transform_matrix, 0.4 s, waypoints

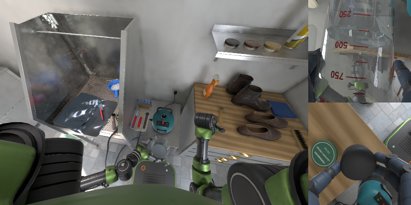R 366 -325 987, -11 -27 -96, -74 66 -10, 52, tips 0 -37 145, 12 32 146, -12 30 146. L 240 -13 948, 29 -85 -44, 94 34 -3, 117, tips 0 68 147, 12 -64 147, -12 -68 148. Base. Head 5 55. Camera 103 7 1650, 57 5 -82, 9 -100 0
right matrix: -0.661 -0.742 -0.111 0.366 -0.697 0.663 -0.274 -0.325 0.277 -0.103 -0.955 0.987; gripper: 0.052; thumb: 0.000 -0.037 0.145; index: 0.012 0.032 0.146; middle: -0.012 0.030 0.146
left matrix: -0.172 0.940 0.294 0.240 0.409 0.340 -0.847 -0.013 -0.896 -0.026 -0.443 0.948; gripper: 0.117; thumb: 0.000 0.068 0.147; index: 0.012 -0.064 0.147; middle: -0.012 -0.068 0.148
base: 0.000 0.000 0.000
head: 0.086 0.960

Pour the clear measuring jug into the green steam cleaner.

right matrix: -0.661 -0.742 -0.111 0.366 -0.697 0.663 -0.274 -0.326 0.277 -0.103 -0.955 0.986; gripper: 0.037; thumb: 0.000 -0.011 0.139; index: 0.012 0.007 0.140; middle: -0.012 0.007 0.139
left matrix: -0.259 0.867 0.426 0.287 0.302 0.492 -0.817 -0.033 -0.918 -0.083 -0.389 0.928; gripper: 0.103; thumb: 0.000 0.042 0.151; index: 0.012 -0.029 0.149; middle: -0.012 -0.055 0.151
base: 0.000 0.001 0.000
head: 0.084 0.960
